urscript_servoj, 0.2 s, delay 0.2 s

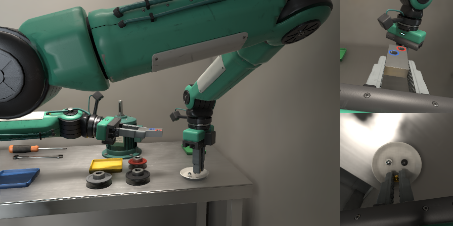R joints 3 106 -30 108 98 -61 -38, 408 -598 32, 0 0 -100, 75 -66 0, 10. L joints 67 -15 -87 68 -46 20 -69, 461 -440 132, -17 -98 -13, -98 17 0, 36. Torso joints 610. Camera -313 -396 327, 97 -16 -18, -16 -99 0
servoj([0.0609, 1.8446, -0.5152, 1.8827, 1.7152, -1.0660, -0.6560]) # right
rq_move(232) # right
servoj([1.1653, -0.2533, -1.5111, 1.1835, -0.8100, 0.3421, -1.2086]) # left
rq_move(172) # left
set_torso([0.610])

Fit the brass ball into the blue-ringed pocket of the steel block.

servoj([0.1683, 1.9676, -0.5004, 1.9077, 1.8605, -1.1597, -0.8501]) # right
rq_move(255) # right
servoj([1.1601, -0.2532, -1.5072, 1.1836, -0.8103, 0.3430, -1.2143]) # left
rq_move(252) # left
set_torso([0.611])
